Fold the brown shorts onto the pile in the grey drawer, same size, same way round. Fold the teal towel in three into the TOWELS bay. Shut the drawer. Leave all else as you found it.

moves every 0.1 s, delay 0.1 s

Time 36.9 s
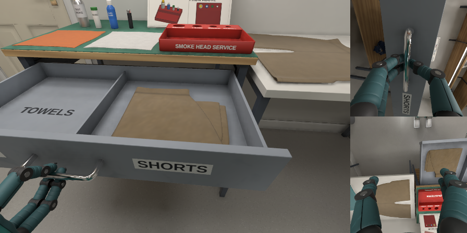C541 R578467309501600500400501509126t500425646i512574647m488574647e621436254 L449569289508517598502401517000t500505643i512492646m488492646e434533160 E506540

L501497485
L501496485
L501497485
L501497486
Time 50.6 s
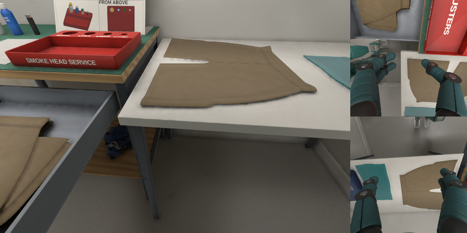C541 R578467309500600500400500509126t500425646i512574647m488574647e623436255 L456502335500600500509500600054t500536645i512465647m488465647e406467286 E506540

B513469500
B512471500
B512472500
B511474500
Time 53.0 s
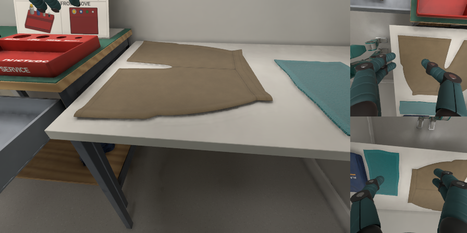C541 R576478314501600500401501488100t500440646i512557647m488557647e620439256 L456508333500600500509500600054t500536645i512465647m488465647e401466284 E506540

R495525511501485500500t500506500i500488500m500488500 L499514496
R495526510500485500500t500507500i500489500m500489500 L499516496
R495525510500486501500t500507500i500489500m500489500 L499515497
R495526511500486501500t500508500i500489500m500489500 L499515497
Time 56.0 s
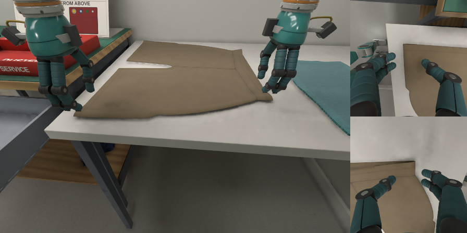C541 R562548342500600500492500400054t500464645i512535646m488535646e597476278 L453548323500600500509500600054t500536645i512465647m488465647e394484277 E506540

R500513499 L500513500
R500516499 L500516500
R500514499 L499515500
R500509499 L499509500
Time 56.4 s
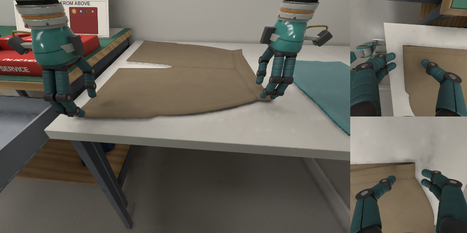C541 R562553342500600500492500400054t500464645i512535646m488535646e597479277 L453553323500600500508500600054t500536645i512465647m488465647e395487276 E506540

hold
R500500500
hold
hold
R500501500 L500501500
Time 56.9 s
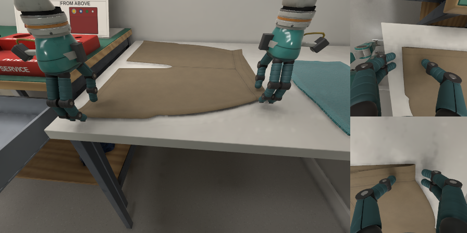C541 R562555342500600500492500400054t500464645i512535646m488535646e597479277 L453555323500600500508500600054t500536645i512465647m488465647e395487276 E506540

R500503500 L500503500
R500504500 L500504499
R500504500 L500503500
R500503500 L500503500
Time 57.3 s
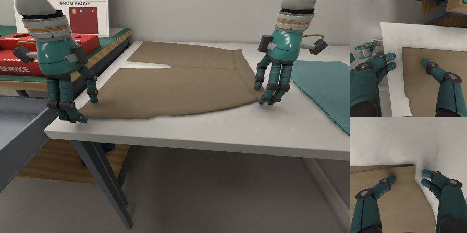C541 R562556342500600500492500400054t500464645i512535646m488535646e597480277 L453556323500600500508500600054t500536645i512465647m488465647e395488276 E506540

R500503500 L500503500
R500504500 L500503500
R500504500 L500503500
R500504499 L500504500
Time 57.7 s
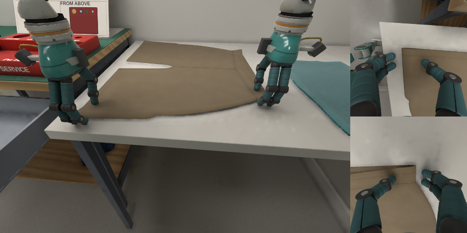C541 R562557342500600501492501400054t500464645i512535646m488535646e596481277 L453557323500600500508500600054t500536645i512465647m488465647e395488276 E506540

R500504499499500500500 L500504500
Rt500498501 L500504500
hold
hold
Lt500501501
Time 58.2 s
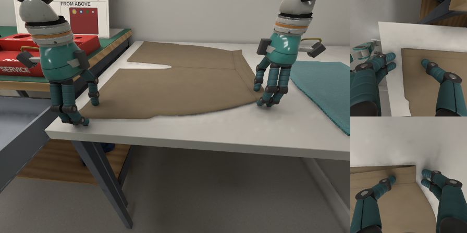C541 R562557342500600501491501400054t500464645i512535646m488535646e596481278 L453558324500600501508499600054t500536645i512465647m488465647e395489276 E506540

hold
Rt500498501
hold
Lt500502501
Rt500503501i500496500m500496500 Lt500496500i500504500m500504500
Rt500504500i500495500m500495500 L500503500t500495500i500505500m500505500
Rt500505500 Li500505500m500505500
R500503499t500505500i500495500m500495500 Lt500495500i500505500m500505500
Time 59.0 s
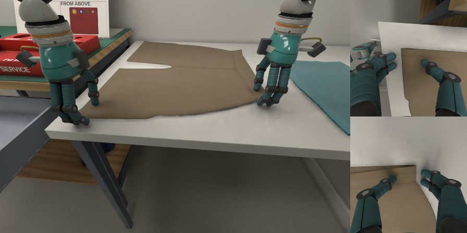C541 R562557342500600501492501400049t500466645i512532646m488532646e596481277 L453558324500600501508499600049t500534645i512468647m488468647e395489276 E506540

Rt500505500i500495500m500495500 Lt500495500i500505500m500505500
Rt500505500i500495500m500495500 Lt500495500i500505500m500505500
Rt500505500i500495500m500495500 Lt500495500i500505500m500505500
Rt500505500i500495500m500495500 Lt500495500i500505500m500505500
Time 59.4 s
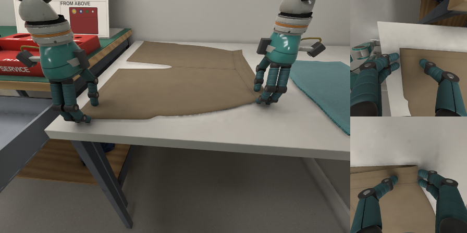C541 R562557342500600501492501400040t500469645i512526646m488526646e596481277 L453557324500600501508499600041t500531646i512473647m488474647e395489276 E506540

Rt500505500i500495500m500495500 Lt500495500i500505500m500505500
Rt500505500i500495500m500495500 Lt500495500i500505500m500505500
Rt500505500i500495500m500495500 Lt500495500i500505500m500505500
Rt500505500i500495500m500495500 Lt500495500i500505500m500505500
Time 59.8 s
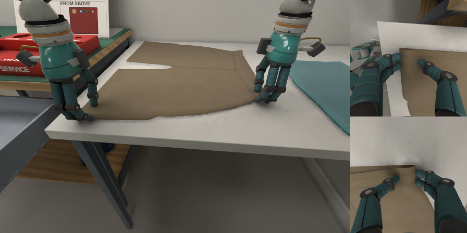C541 R562557342500600501492501400032t500473646i512521647m488521647e596481277 L453557324500600501508499600031t500528646i512479647m488480647e395489276 E506540

Rt500505500i500495500m500495500 Lt500495500i500505500m500505500
R501504498t500505500i500495500m500495500 Lt500495500i500505500m500505500
Rt500505500i500495500m500495500 Lt500495500i500506500m500505500
Rt500505500i500495500m500495500 Lt500495500i500506500m500505500
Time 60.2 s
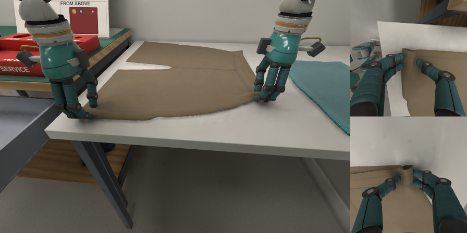C541 R562557342500600501492501400023t500476646i512516647m488516647e596481278 L453557324500600501508499600022t500524646i512484647m488485647e395489276 E506540

Rt500505500i500495500m500494500 Lt500495500i500506500m500505500
Rt500503500i500494500m500494500 Lt500495500i500506500m500506500
Rt500499500i500494500m500494500 Lt500495500i500506500m500506500
Ri500494499m500493499 Lt500499500i500506500m500506500
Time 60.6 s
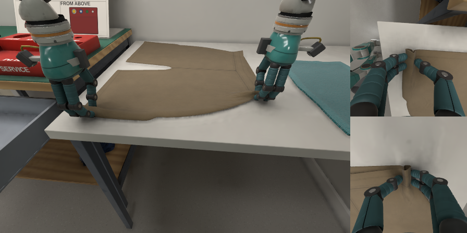C541 R562557342500600501492501400015t500479646i512511647m488511647e596481278 L453557324500600501508499600012t500520646i512491647m488491647e395489276 E506540

Ri500493499m500493499 Li500506500m500506500
Rt500501500i500493499m500493499 Li500507499m500507499
Ri500494499m500493499 L499503499t500493498i500505497m500505497
Rt500501500i500494499 Lt500483494i500511494m500511494
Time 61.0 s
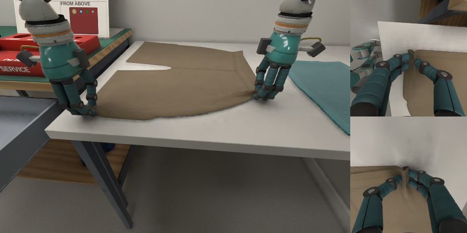C541 R562557342500600501492501400011t500477646i512506647m488505647e596481278 L453557324500600501508499600006t500520646i512497647m488497647e395489276 E506540

Rt500506499i500495498m500495498 Lt500474488i500517490m500516490
Rt500516495i500489495m500488494 L500503499t500475487i500517490m500516490
Rt500525489i500483490m500482489 L500504499m500516491
R501503499t500525488i500483490m500481489 Lm500515492
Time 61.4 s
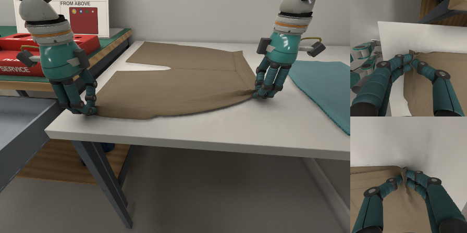C541 R562557342500600501492501400001t500482645i512500645m488500645e596481278 L453557324500600501508499600000t500514644i512500645m488501644e395489276 E506540

R501503499 Lt500478489
Ri500484491m500483491
R502504499
hold
hold
R501505499
hold
L499504499
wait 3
R502504499
hold
hold
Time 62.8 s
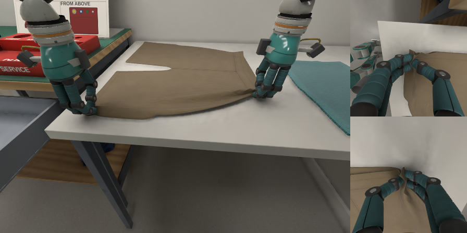C541 R562557342500600501492501400000t500483644i512499644m488499645e596481278 L453558324500600501508499600000t500514644i512500645m488501644e395489276 E506540

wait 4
L499503499
hold
L499504499
hold
hold
hold
R502501498 L499500498
R502496497 L499495497
R502489496 L499488496
R502484495 L499483495
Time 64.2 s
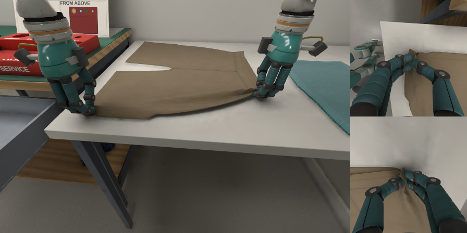C541 R562556341500600500492500400000t500484644i512499644m488499645e597480277 L453556323500600500508500600000t500513644i512501645m488501644e395488276 E506540

R502483494499500500500 L500482494499500501500
R502485493 L501484492
R502490489 L501489488
R503494483 L501493483
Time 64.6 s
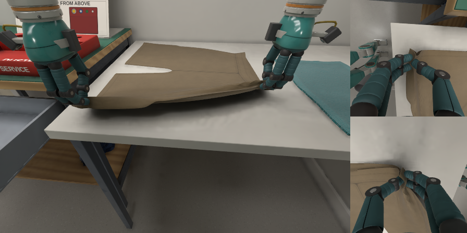C541 R563549338500600500492500400000t500484644i512499644m488499645e600476276 L453548320499600500508500600000t500513644i512501645m488501644e393484276 E506540

R503496480 L502495480
R503496480 L502496481
R504497481 L502496481
R504497481 L503496481
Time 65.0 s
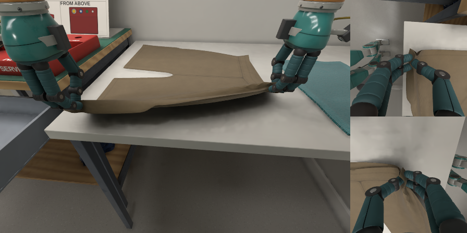C541 R564546329500600500492500400000t500484644i512499644m488499645e609474271 L455545311500600500508500600000t500513644i512501645m488501644e390483273 E506540

R503497481 L503495481
R503497481 L502495481
R503497481 L502495481
R503496481 L502495481
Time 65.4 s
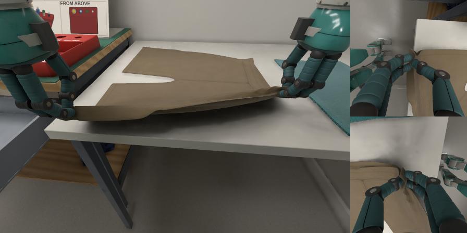C541 R565545321500600500492500400000t500484644i512499644m488499645e615472267 L456543302500600500508500600000t500513644i512501645m488501644e388482271 E506540

R503496481 L502495482
R503496481 L503495482
R503496481 L503495481
R503496481 L502495481
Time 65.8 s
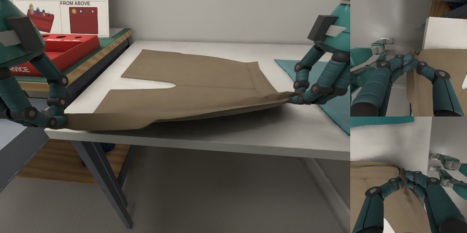C541 R567543314500600500492500400000t500484644i512499644m488499645e619470263 L457541295500600500508500600000t500513644i512501645m488501644e387481270 E506540

R503496481 L502495481
R503496482 L502495481
R503496482 L502495482
R503496482 L502495483
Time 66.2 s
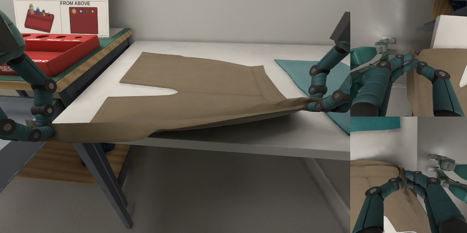C541 R568541305500600500492500400000t500484644i512499644m488499645e624468258 L459538286500600500508500600000t500513644i512501645m488501644e385480269 E506540

R503497485 L502496485
R502498489 L502497489
hold
R501500499 L500500499
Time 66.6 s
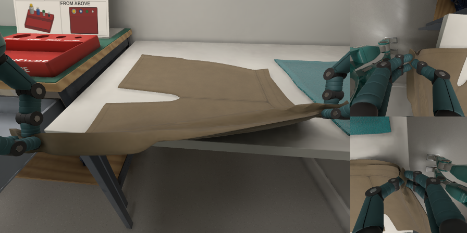C541 R569540300500600500492500400000t500484644i512499644m488499645e627467255 L460537282500600500508500600000t500513644i512501645m488501644e385480269 E506540

hold
hold
hold
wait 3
R500499500 L500496502
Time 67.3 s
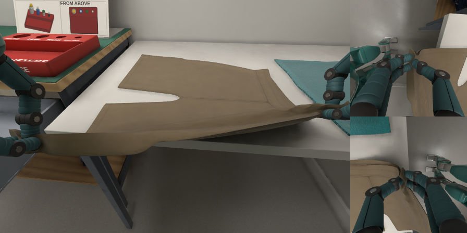C541 R569540300500600499492499400000t500484644i512499644m488499645e627467255 L460537281500600499508501600000t500513644i512501645m488501644e385480269 E506540

R500497501 L501490505
R501495502 L502484509
R501494503 L502481512
R501494503 L503479513
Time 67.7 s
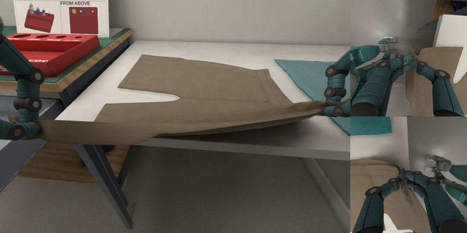C541 R569538301500600499492499400000t500484644i512499644m488499645e627466255 L460531285500600499508501600000t500513644i512501645m488501644e386477271 E506540

R501494503 L503479513
R501494503 L503479512
R501494503 L503480513
R501494502 L503479514501501500500
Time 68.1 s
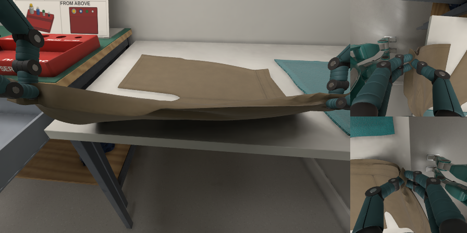C541 R569535302500600499492499400000t500484644i512499644m488498645e626465255 L462521291500600499508501600000t500513644i512501645m488501644e389472274 E506540

R501494503 L502480514
R501494504 L502483516500500500500
R501494505 L503485520
R501494506 L503487521
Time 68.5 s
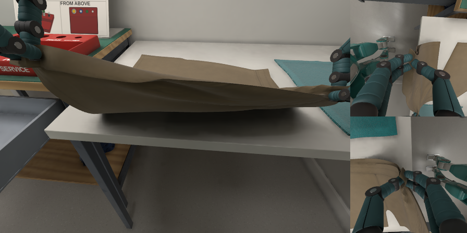C541 R570533303500600499492499400000t500484644i512499644m488498645e626464255 L462514297500600500508500600000t500513644i512501645m488501644e391470276 E506540

R501494507 L503487521
R501495506 L503487520e508486506
R501495506500500499500 L503487520e507481505
R501494506 L503486521e508485506
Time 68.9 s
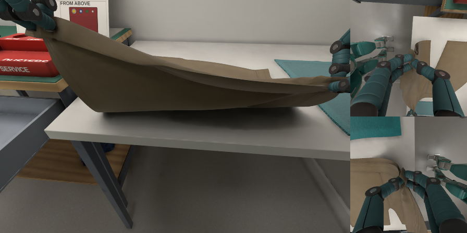C541 R570530307500600499492499400000t500484644i512499644m488498645e625463257 L464508307500600500508500600000t500513644i512501645m488501644e395464280 E506540

R501495506 L503488520
R501496505 L502490516
R501496503 L502492511
R500498501 L501495506
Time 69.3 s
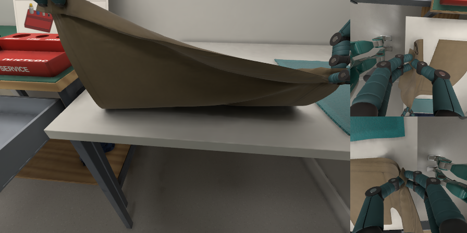C541 R571528308501600499492499400000t500484644i512499644m488498645e624462258 L465503314500600499508501600000t500513644i512501645m488501644e399461282 E506540

hold
hold
hold
hold
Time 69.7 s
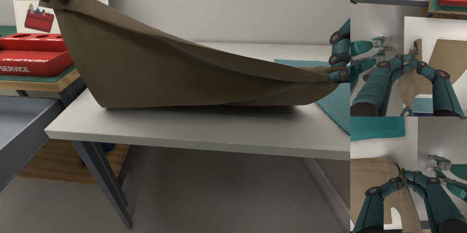C541 R570528309501600499492499400000t500484644i512499644m488498645e624462258 L465503315500600500508500600000t500513644i512501645m488501644e399461283 E506540

hold
hold
B506500500
B519500500
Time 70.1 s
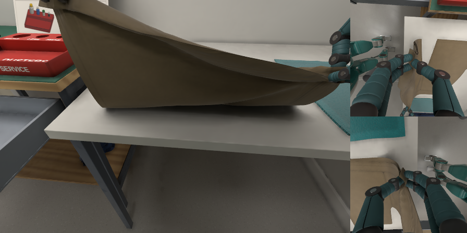C540 R570528309501600500492500400000t500484644i512499644m488498645e624463258 L465502315500600500508500600000t500513644i512501645m488501644e399461283 E506540

B533500500
B545500501
B555500501
B560500501
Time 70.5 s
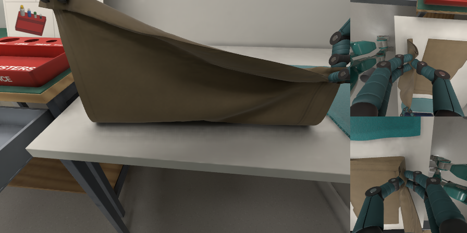C541 R570528309501600499492500400000t500484644i512499644m488498645e624462255 L465503315500600500508500600000t500513644i512501645m488501644e398461280 E506540

B560500501
L500500500 B558500501
B551500500
R500499499 B542500500
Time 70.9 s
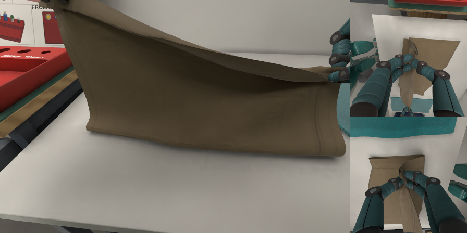C541 R570528309501600499492499400000t500484644i512499644m488498645e624462254 L465503315500600500508500600000t500513644i512501645m488501644e398461279 E506540

B529500500
B515500500
hold
hold
